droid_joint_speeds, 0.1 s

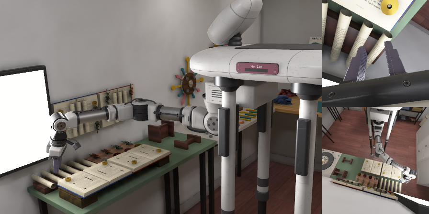R joints -9 93 -90 62 78 -86 31, 796 421 123, 26 0 -97, -63 76 -17, 31. Torso joints 550. Base. Camera -456 1153 723, 64 -73 -25, -76 -65 -5

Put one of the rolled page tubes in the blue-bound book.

[-0.06, 0.03, -0.05, -0.09, -0.14, 0.08, -1.85, 0.72, 0.002, 0.000, 0.000, 0.00]
